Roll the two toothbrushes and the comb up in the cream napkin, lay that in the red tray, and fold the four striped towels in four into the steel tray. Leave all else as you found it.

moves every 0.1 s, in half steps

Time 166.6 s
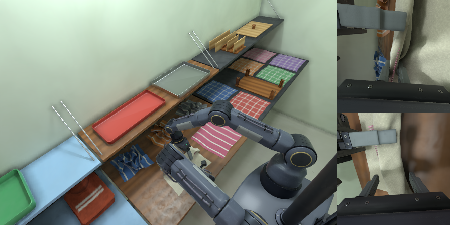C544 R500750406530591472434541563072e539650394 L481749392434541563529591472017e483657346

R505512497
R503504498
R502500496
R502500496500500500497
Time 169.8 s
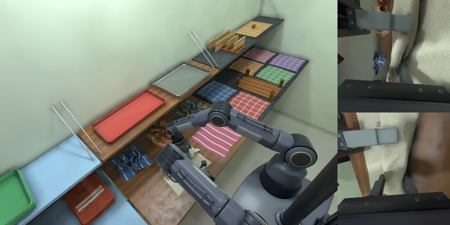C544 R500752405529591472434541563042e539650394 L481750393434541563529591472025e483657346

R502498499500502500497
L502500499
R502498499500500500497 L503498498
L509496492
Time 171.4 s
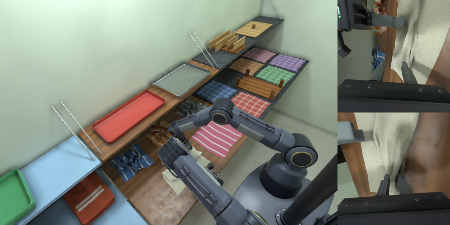C544 R500752405524594477432533566019e540646392 L490743381437549561535587466038e487648345

R503498498500500500497
hold
R502498499500500500497
hold
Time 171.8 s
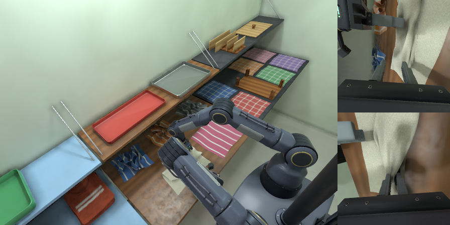C544 R500752405524594477432533566013e540645392 L490743381437549561535587466038e487648345

R500498500500500500497
hold
R502500499500500500497
hold
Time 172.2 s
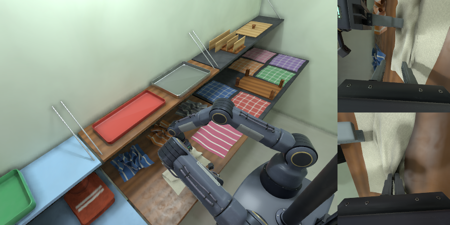C544 R500752405524594477432533566004e540646393 L490743381437549561535587466038e487648345

R503500498500500500497
R502498499
hold
hold
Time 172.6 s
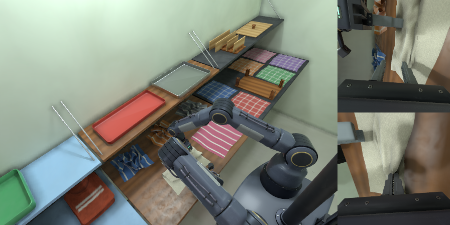C544 R500752405524594477432534566002e540646392 L490743381437549561535587466038e487648345

hold
R502498499500500500507
hold
R502500499501500502522
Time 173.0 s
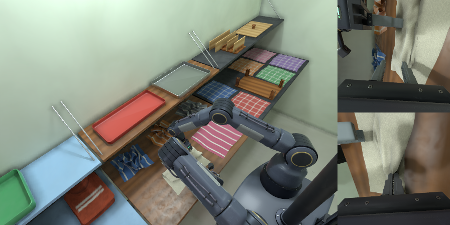C544 R500752405524594477432534566009e540646392 L490743381437549561535587466038e487648345

hold
R502498499500500500500
hold
R503496501501500502509 L499498498495500496507
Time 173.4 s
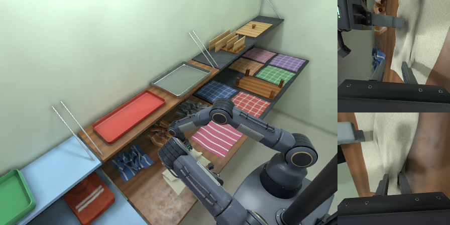C544 R500752405524594477432533566031e540645392 L490743381437549561535587466038e487648345

R503492501506500506500 L496496498487500487500
R502484503508500509508 L492494498481500481515
R503478505508500509500 L489492497479500478500
R505478508507500507509 L488492500479500478515
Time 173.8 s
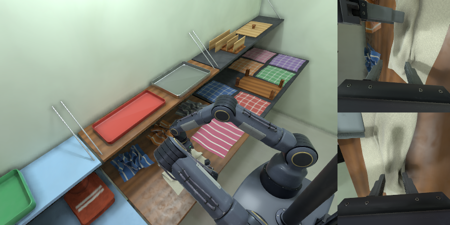C544 R500749406519597482431526567048e541640391 L488742381445564553546577455059e485638338

R505478508508500509500 L489492502479500478500
R507482507508498509507 L489496502478500476505
R507486507509498506500 L494498501478500476500
R507488507509500506506 L493498504476500477505
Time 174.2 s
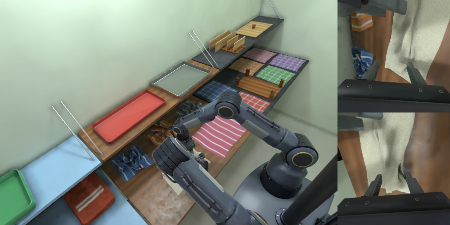C544 R501746408514598487429519568063e544634390 L486742382456580542557560445070e486627329

R509490506507502507500 L494498506475500475500
R510490508505500508507 L495498508477500474505
R510490508507500507500 L497498507477500474500e519480500
R509490506507500507507 L495498508478500476505
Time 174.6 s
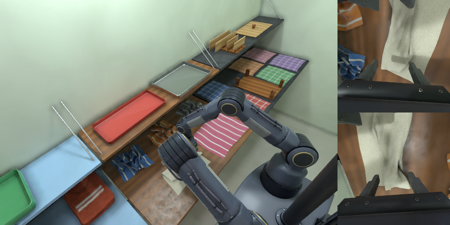C544 R503744410508599492429511569076e547630389 L484742383471592527566539436080e491621328

R509492506507500507500 L494500509477500474500
R511494510507500507506 L494504506477500474506
R511494510507500507500 L495504503474500474500
R513496509506500506507 L498502504475500475504
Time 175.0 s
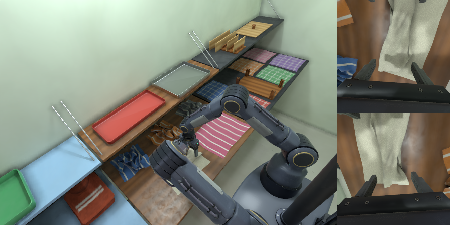C544 R505743411503600497428504569089e549626388 L482742385488599511571516432090e484626325

R513496509506500506500 L496504505477500474500
R510496508506500506500 L498504504482502478500
hold
hold
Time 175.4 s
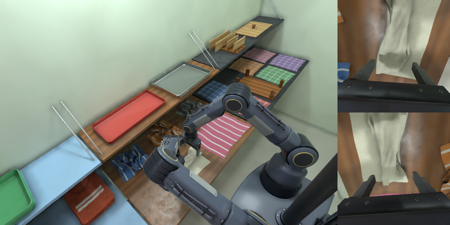C544 R506743413500600500428500569090e550624388 L482743386500600500572500430090e478634325

hold
hold
R499514491 L507512507500500500510
R499528484500500500503 L512526516500500500520
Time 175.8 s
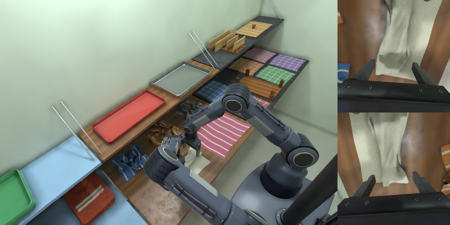C544 R506745412500600500428500570090e550624388 L483745387500600500572500430090e478635326

R499534484 L513534518
R500532488 L509532511
R501532494 L507532503
R502532496500500500503 L503532501
